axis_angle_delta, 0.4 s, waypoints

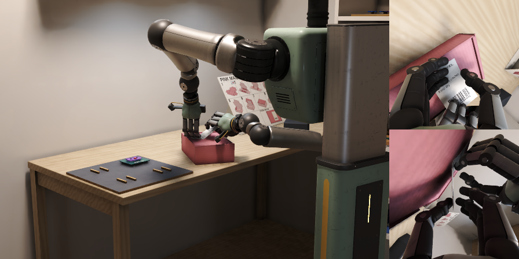R 600 -13 118, 97 -4 -23, 21 60 77, 3, tips 0 -10 145, 23 19 146, 0 10 146, -23 20 146. L 657 48 98, 30 -30 -91, 57 -70 42, 23, tips 0 22 145, 23 -20 146, 0 -19 146, -23 -18 146. Base. Camera -1130 1235 563, 81 -54 -21, -55 -83 -1

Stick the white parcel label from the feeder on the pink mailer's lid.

right position: 0.0 0.0 0.1; rotation: 0.31 0.48 -0.82 0.1; gripper: 4.0; thumb: 0.0 -2.5 -0.2; index: 0.0 1.1 0.0; middle: 0.0 1.3 0.0; ring: 0.0 1.0 0.0
left position: 0.0 0.1 -0.6; gripper: 3.0; thumb: 0.0 0.0 0.0; index: 0.0 -0.3 0.1; middle: 0.0 -0.6 0.2; ring: 0.0 -0.9 0.3
base: 0.0 0.0 0.0
